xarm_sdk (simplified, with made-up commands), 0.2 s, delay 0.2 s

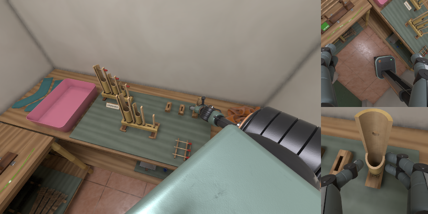R 440 -621 105, 58 -46 -67, -62 -79 0, 37, tips 0 -28 145, 12 26 146, -12 27 146. L 387 398 720, 39 -19 -90, -16 -98 14, 126, tips 0 75 145, 12 -74 147, -12 -74 147. Base. Head -38 52. Camera 112 -46 877, 49 -38 -78, -61 -79 0
right.set_servo_cartesian([439.9, -621.2, 105.2, 179.9, -48.0, -38.1])
right.set_gripper_position(250)
right.move_thumb(0.0, -27.9, 145.3)
right.move_index(11.5, 26.0, 146.5)
right.move_middle(-11.5, 26.5, 146.2)
left.set_servo_cartesian([387.1, 397.8, 719.9, 171.4, -24.3, -5.8])
left.set_gripper_position(850)
left.move_thumb(0.0, 75.1, 145.4)
left.move_index(11.5, -74.1, 146.5)
left.move_middle(-11.5, -74.1, 146.5)
base.move(0.0, 0.0, 0.0)
head.move(-37.8, 51.6)

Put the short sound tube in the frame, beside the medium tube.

right.set_servo_cartesian([439.6, -621.3, 105.6, 180.3, -47.9, -38.4])
right.set_gripper_position(212)
right.move_thumb(0.0, -22.9, 145.3)
right.move_index(11.5, 21.0, 146.4)
right.move_middle(-11.5, 22.5, 146.2)
left.set_servo_cartesian([386.6, 397.8, 720.0, 171.4, -24.3, -5.8])
base.move(-0.2, -0.1, 0.0)
